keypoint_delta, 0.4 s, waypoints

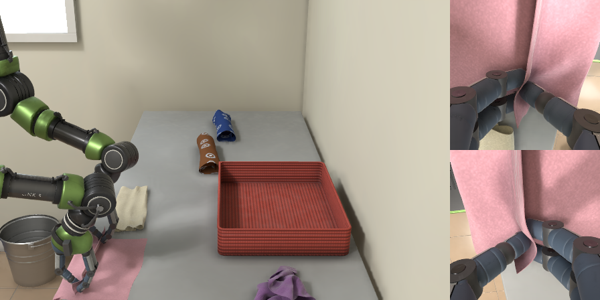R -334 764 1088, 4 100 1, 100 -3 -1, 0, tips 0 -3 143, 12 6 147, -12 5 146. L -324 763 1302, 3 100 0, -100 3 1, 0, tips 0 4 144, 12 -6 147, -12 -6 146. Base. Camera 1587, 0 37 93, 100 0 0

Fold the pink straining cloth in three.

R511501499482500500516499500t500484502i500510500m500512500 L510501501482500500517499500t500515502i500490500m500489500 B500500500
